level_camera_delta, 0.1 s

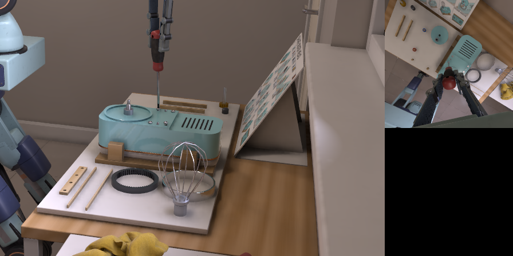R -61 342 1489, 0 100 1, 63 1 -78, 31. Base. Camera 1366, 2 35 93, 100 -6 0

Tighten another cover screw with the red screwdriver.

R499504501499526500491 B500500500
